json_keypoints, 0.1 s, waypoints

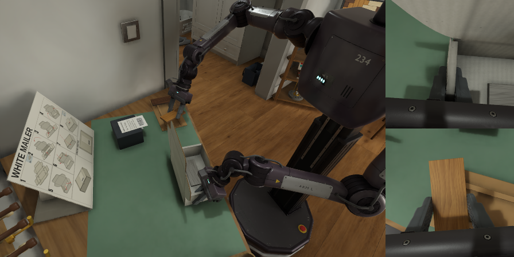R 474 -430 852, 41 19 -89, 30 -95 -6, 49. L 571 -17 806, 54 -9 -84, -17 -99 0, 9. Base. Camera 790 290 1529, -36 -61 -70, -89 46 6
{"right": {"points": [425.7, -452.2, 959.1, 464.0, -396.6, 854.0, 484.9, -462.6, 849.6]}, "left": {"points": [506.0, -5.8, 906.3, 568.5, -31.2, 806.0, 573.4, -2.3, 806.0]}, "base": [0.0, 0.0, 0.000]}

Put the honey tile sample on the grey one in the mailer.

{"right": {"points": [434.8, -411.0, 969.0, 461.0, -346.2, 866.7, 492.1, -398.4, 859.9]}, "left": {"points": [505.7, -6.0, 905.7, 569.3, -30.2, 805.9, 573.8, -3.5, 806.0]}, "base": [0.1, -0.3, 0.000]}
